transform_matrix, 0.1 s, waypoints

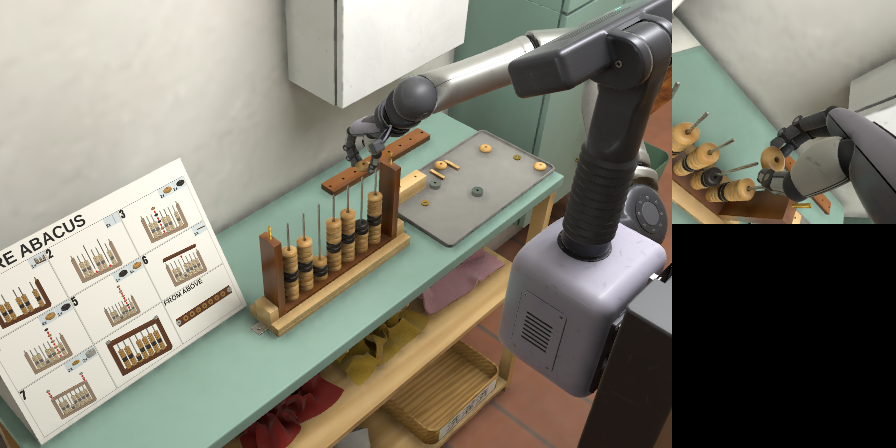R 508 -60 234, 0 0 -100, 100 0 0, 22, tips 13 22 104, 19 56 105, 6 57 105, -8 35 50. Base. Camera -266 753 1086, 54 -52 -66, -69 -72 0
matrix: -0.001 1.000 0.002 0.508 1.000 0.001 -0.003 -0.060 -0.003 0.002 -1.000 0.234; gripper: 0.022; thumb: 0.013 0.022 0.104; index: 0.019 0.056 0.105; middle: 0.006 0.057 0.105; ring: -0.008 0.035 0.050
base: 0.000 0.000 0.000

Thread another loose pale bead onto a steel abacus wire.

matrix: -0.014 1.000 0.001 0.508 1.000 0.014 -0.001 -0.057 -0.001 0.001 -1.000 0.232; gripper: 0.008; thumb: 0.013 0.027 0.103; index: 0.020 0.054 0.105; middle: 0.006 0.055 0.104; ring: -0.008 0.035 0.051
